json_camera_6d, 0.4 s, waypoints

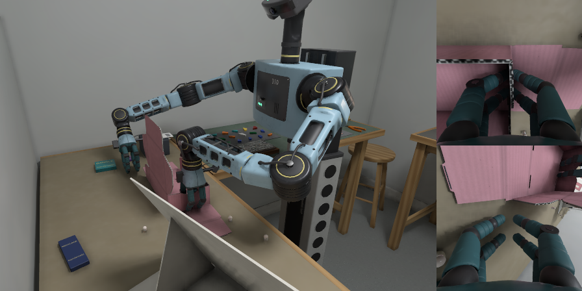R -330 85 1087, 32 89 -32, 34 -42 -84, 11, tips 19 -14 131, 19 14 131, -19 14 131, -19 -14 131. L -80 187 891, -1 93 37, 45 33 -83, 0, tips 19 9 130, 19 -4 129, -19 -6 130, -19 7 131. Base. Camera 521, 1 -93 -37
{"right": {"position": [-0.330, 0.085, 1.087], "rotation": [0.886, -0.161, 0.436, 0.338, -0.420, -0.842], "gripper": 0.011, "thumb": [0.019, -0.014, 0.131], "index": [0.019, 0.014, 0.131], "middle": [-0.019, 0.014, 0.131], "ring": [-0.019, -0.014, 0.131]}, "left": {"position": [-0.080, 0.187, 0.891], "rotation": [0.893, -0.153, 0.424, 0.450, 0.333, -0.829], "gripper": 0.000, "thumb": [0.019, 0.009, 0.130], "index": [0.019, -0.004, 0.129], "middle": [-0.019, -0.006, 0.130], "ring": [-0.019, 0.007, 0.131]}, "base": [0.000, 0.000, 0.000]}

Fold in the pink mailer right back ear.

{"right": {"position": [-0.302, 0.102, 1.067], "rotation": [0.897, -0.153, 0.414, 0.321, -0.417, -0.850], "gripper": 0.011, "thumb": [0.019, -0.014, 0.131], "index": [0.019, 0.013, 0.130], "middle": [-0.019, 0.014, 0.131], "ring": [-0.019, -0.014, 0.131]}, "left": {"position": [-0.080, 0.197, 0.895], "rotation": [0.893, -0.159, 0.422, 0.451, 0.333, -0.828], "gripper": 0.000, "thumb": [0.019, 0.000, 0.126], "index": [0.020, 0.009, 0.123], "middle": [-0.018, 0.008, 0.124], "ring": [-0.019, -0.009, 0.123]}, "base": [0.000, 0.000, 0.000]}
